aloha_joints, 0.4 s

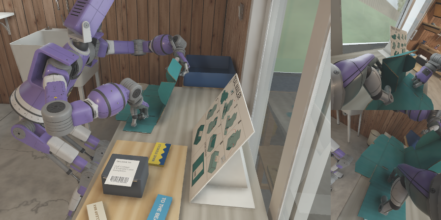R joints 100 69 -65 126 95 -66 -27, 415 -173 0, -1 -10 -100, 20 97 -10, 28, tips 16 16 107, 16 76 106, 6 43 74, -10 40 66. L joints 108 49 -60 88 122 -65 16, 548 89 138, -47 -65 -60, -83 55 5, 30, tips 16 -16 107, 16 -79 108, 6 -44 74, -10 -40 66. Torso joints 265. Base. Camera 650 -1244 646, -9 88 -47, 99 11 1
[1.882, 0.858, -1.039, 1.534, 2.128, -1.135, 0.285, 0.32, 0.016, -0.016, 0.107, 0.016, -0.079, 0.108, 0.006, -0.044, 0.074, -0.010, -0.040, 0.066, 1.738, 1.210, -1.141, 2.193, 1.666, -1.154, -0.463, 0.30, 0.016, 0.016, 0.107, 0.016, 0.076, 0.106, 0.006, 0.043, 0.074, -0.010, 0.040, 0.066, 0.265, 0.000, 0.000, 0.000]

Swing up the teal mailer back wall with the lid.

[1.768, 1.145, -0.968, 1.997, 2.149, -0.945, 0.366, 0.30, 0.015, -0.016, 0.107, 0.016, -0.076, 0.108, 0.006, -0.044, 0.074, -0.010, -0.040, 0.066, 1.728, 1.198, -1.165, 2.184, 1.626, -1.174, -0.455, 0.35, 0.016, 0.016, 0.108, 0.014, 0.087, 0.112, 0.006, 0.043, 0.074, -0.010, 0.040, 0.066, 0.264, 0.000, 0.000, 0.000]
